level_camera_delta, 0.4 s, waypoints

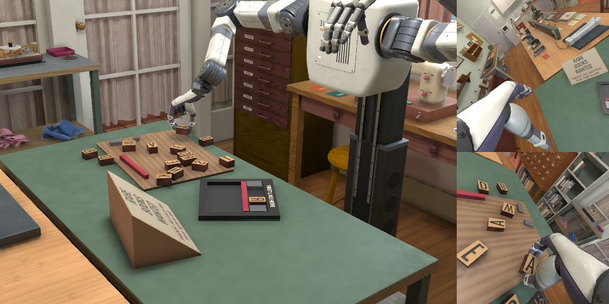R -152 681 1932, 0 100 1, -95 0 33, 40, tips 15 19 125, 23 74 125, 6 74 125, -10 41 59, -21 40 54. L 245 244 1220, 0 100 0, 80 0 60, 96, tips 15 12 123, 21 -106 124, 4 -106 125, -13 -107 122, -28 -104 102. Base. Camera 744, 0 37 93, 100 -1 0

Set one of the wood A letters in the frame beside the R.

R527495448499455499485t500507499i500497499m500496499r500500500l500500500 L500500500 B500500500
